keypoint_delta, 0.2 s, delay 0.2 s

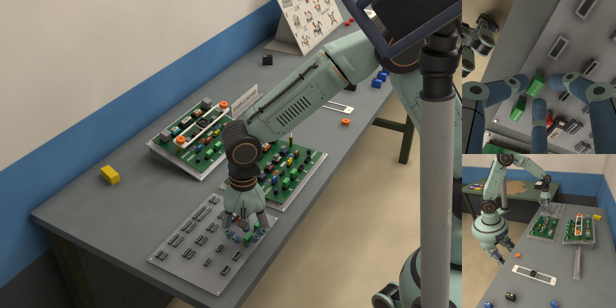R -11 789 776, 0 100 -1, -85 0 53, 26, tips 0 -21 146, 18 11 147, -18 11 146. Base. Camera 820, -3 59 81, 100 6 0

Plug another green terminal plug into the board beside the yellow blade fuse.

R500504500496500503504500498t500505500i496498500m503498500 B500500500
